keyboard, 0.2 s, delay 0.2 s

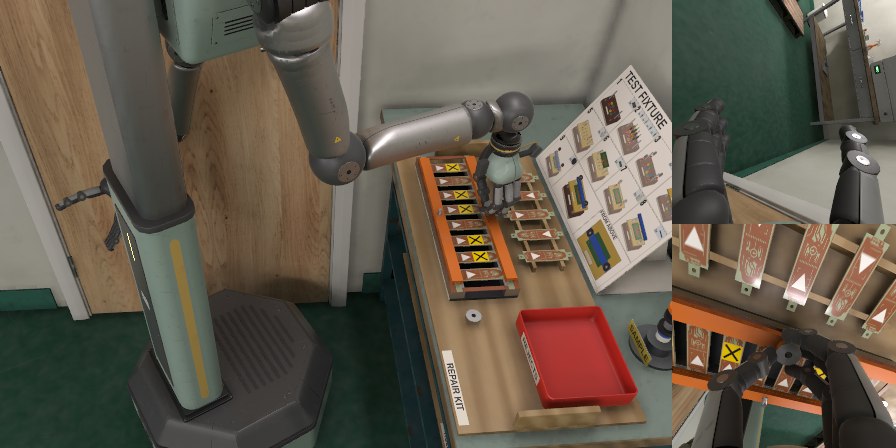R 356 992 1047, 0 100 -1, 49 -1 -87, 22, tips 0 -16 144, 23 7 143, 0 24 147, -23 6 143. L -564 1190 1151, -64 47 -61, -63 -77 7, 126, tips 0 76 145, 23 -74 147, 0 -74 147, -23 -74 147. Base. Camera 1845, 2 71 70, 100 -3 0

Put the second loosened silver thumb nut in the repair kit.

R> a1 s2 q26 x15 thumb 0 -1 1 index 0 1 1 ring 0 0 1
